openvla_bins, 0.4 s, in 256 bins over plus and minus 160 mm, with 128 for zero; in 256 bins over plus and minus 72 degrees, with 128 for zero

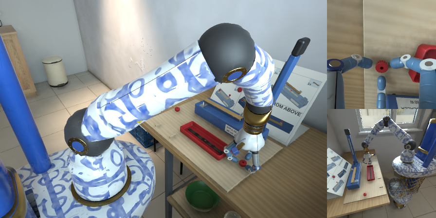R 278 189 768, 0 84 54, -22 -52 82, 38, tips 0 -27 132, 23 13 133, -23 13 133. Base. Camera 1355, -1 -84 -54

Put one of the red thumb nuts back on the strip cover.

127 129 129 128 128 128 53 128 133 128 124 126 128 132 126 128 128 128 128
